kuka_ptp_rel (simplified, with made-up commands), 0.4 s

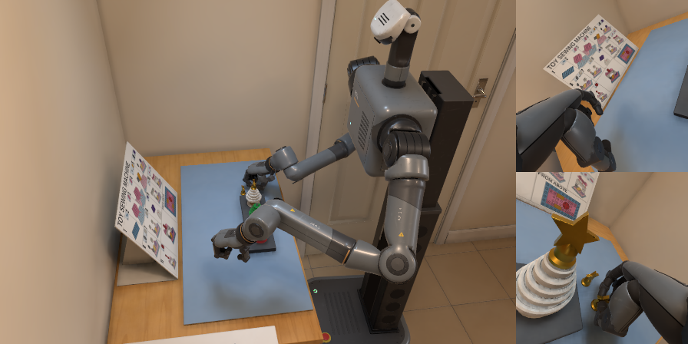R joints -17 15 -33 108 -36 -72 74, 431 -207 25, 6 -5 -100, 81 -59 8, 0, tips 17 34 108, 24 53 109, 6 44 75, -13 40 66. L joints 6 49 -19 117 42 -63 10, 537 248 151, 0 0 -100, -90 44 0, 29, tips 17 -15 108, 27 -77 109, 6 -44 74, -13 -40 67. Torso joints 757. Base. Camera 542 1135 1181, -7 -78 -63, -100 8 2

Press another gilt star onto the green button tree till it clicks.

R: PTP_REL {A1 -0.09, A2 -0.09, A3 0.10, A4 1.40, A5 0.19, A6 -1.03, A7 -0.95}
R: GRIP(0.5)
R: SET_thumb({thumb_x 0.7, thumb_y 0.8, thumb_z -1.6})
R: SET_index({index_x 0.6, index_y -1.9, index_z -2.0})
R: SET_middle({middle_x 0.0, middle_y -0.5, middle_z -3.0})
R: SET_ring({ring_x 0.1, ring_y 0.0, ring_z -2.6})
L: GRIP(29.0)
